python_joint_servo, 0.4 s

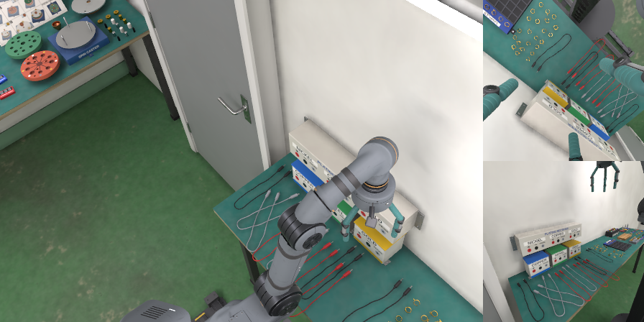R joints 94 4 11 59 -62 148 -153, 3 -437 1312, -2 5 -100, 9 100 5, 128. Torso joints 842. Base. Camera -430 100 2564, 53 -27 -80, -60 -79 -14
arm.servo_j([1.640, 0.066, 0.197, 1.025, -1.074, 2.579, -2.674])
arm.gripper.move(0.128)
torso.move(0.842)
base.move(0.000, 0.000, 0.000)

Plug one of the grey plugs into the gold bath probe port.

arm.servo_j([1.460, 0.232, 0.243, 1.136, -0.922, 2.306, -2.332])
